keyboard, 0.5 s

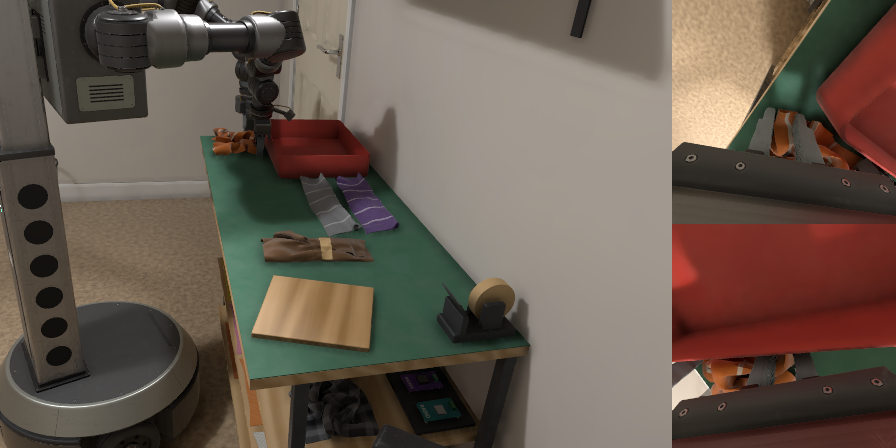R -187 592 1677, -5 97 22, 23 23 -95, 20. L -237 594 1823, 1 100 -3, 63 -3 -78, 24. Base. Camera 608, 4 44 90, 100 -8 0

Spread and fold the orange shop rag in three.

R> f1 w2 x9 L> d3 s4 x13
